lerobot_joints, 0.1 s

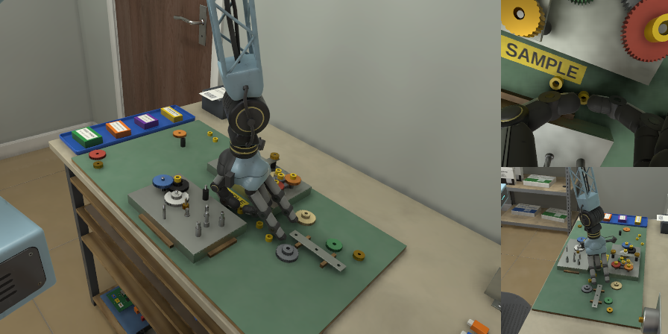R joints 0 49 -6 117 40 10 41, 649 -44 21, 12 2 -99, 12 -99 0, 8, tips 0 -18 157, 30 121 160, 0 14 159, -30 119 162. Torso joints 555. Camera 47 -420 596, 72 44 -54, 57 -82 10
{"j1.pos": -0.4, "j2.pos": 48.8, "j3.pos": -6.4, "j4.pos": 117.1, "j5.pos": 39.8, "j6.pos": 9.7, "j7.pos": 40.7, "grip.pos": 5, "thumb_x.pos": 0.0, "thumb_y.pos": -17.5, "thumb_z.pos": 157.3, "index_x.pos": 30.3, "index_y.pos": 121.4, "index_z.pos": 160.0, "middle_x.pos": 0.0, "middle_y.pos": 13.6, "middle_z.pos": 159.0, "ring_x.pos": -30.3, "ring_y.pos": 118.6, "ring_z.pos": 162.3, "t1.pos": 554.8}

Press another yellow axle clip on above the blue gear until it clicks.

{"j1.pos": -0.9, "j2.pos": 48.1, "j3.pos": -7.0, "j4.pos": 117.4, "j5.pos": 39.6, "j6.pos": 10.3, "j7.pos": 40.9, "grip.pos": 0, "thumb_x.pos": 0.0, "thumb_y.pos": -14.3, "thumb_z.pos": 156.6, "index_x.pos": 30.3, "index_y.pos": 116.4, "index_z.pos": 164.0, "middle_x.pos": 0.0, "middle_y.pos": 8.9, "middle_z.pos": 158.4, "ring_x.pos": -30.3, "ring_y.pos": 117.6, "ring_z.pos": 163.3, "t1.pos": 554.9}
